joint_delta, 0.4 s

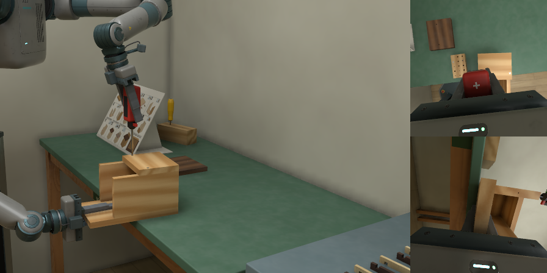R joints -19 14 -3 78 140 -46 134, 446 -197 9, 80 60 0, 0 0 100, 18. L joints 92 -4 -106 107 77 -89 151, 476 -96 280, 25 17 -95, 62 -78 2, 42. Torso joints 880. Base. Camera 813 -1563 599, -8 97 -25, 100 9 3

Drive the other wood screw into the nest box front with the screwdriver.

R503499499498503495500482 L490500492495500508485489 B500500500
